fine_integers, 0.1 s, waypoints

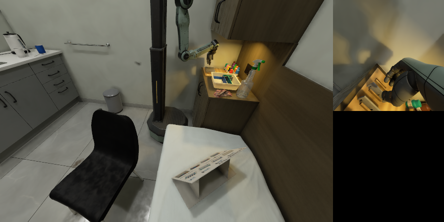R 433 320 926, 20 7 -98, -9 99 5, 24, tips 19 35 148, 31 78 150, 8 78 150, -14 49 80. Base. Camera 164 -1278 1375, -11 78 -62, 99 17 3
43295,32031,92645,-1276,29359,849,2377,1894,3485,14833,3064,7750,14999,782,7792,14954,-1364,4869,7973,0,0,0

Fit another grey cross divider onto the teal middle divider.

43108,32458,90173,-1330,29288,1068,2374,1975,3399,14817,3043,7737,14999,877,7809,14951,-1366,4863,7914,-46,0,10
